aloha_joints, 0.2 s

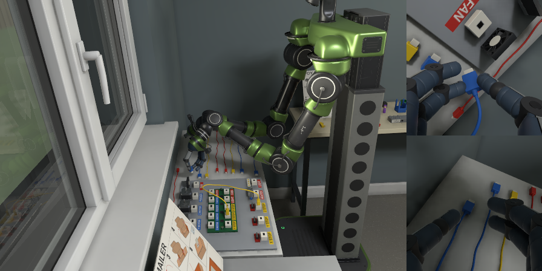R joints -14 14 98 144 73 -40, 627 -269 87, 16 -84 -52, -88 -36 31, 30, tips 0 -24 146, 12 23 147, -12 23 146. L joints -27 17 102 130 85 56, 614 88 79, 29 16 -94, 73 60 32, 13, tips 0 12 145, 12 -23 146, -12 -15 145. Torso joints 491. Base. Camera 453 1405 877, 7 -90 -44, -100 -4 -8
[-0.468, 0.301, 1.776, 2.269, 1.478, 0.969, 0.11, 0.000, 0.012, 0.145, 0.012, -0.023, 0.146, -0.012, -0.015, 0.145, -0.248, 0.251, 1.717, 2.508, 1.272, -0.693, 0.23, 0.000, -0.024, 0.146, 0.012, 0.023, 0.147, -0.012, 0.023, 0.146, 0.491, 0.000, 0.000, 0.000]

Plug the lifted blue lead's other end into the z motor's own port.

[-0.524, 0.269, 1.850, 2.153, 1.600, 1.267, 0.00, 0.000, -0.006, 0.137, 0.012, -0.023, 0.146, -0.012, 0.008, 0.134, -0.254, 0.265, 1.603, 2.470, 1.210, -0.650, 0.23, 0.000, -0.024, 0.146, 0.012, 0.023, 0.147, -0.012, 0.023, 0.146, 0.491, 0.000, 0.000, 0.000]
